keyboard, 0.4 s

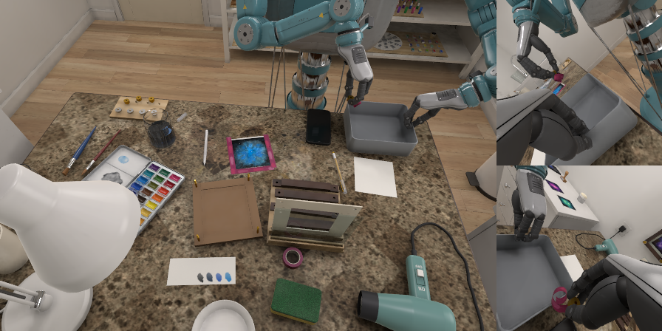R 285 537 646, 0 100 0, 31 0 -95, 7, tips 14 35 124, 25 56 125, 6 59 126. L 475 612 617, -17 98 3, 98 18 -11, 0, tips 15 -39 124, 21 -51 126, 5 -52 125. Base. Camera 672, 0 80 60, 100 0 0

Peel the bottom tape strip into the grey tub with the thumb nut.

R> d104 f13 w8 q5 x7
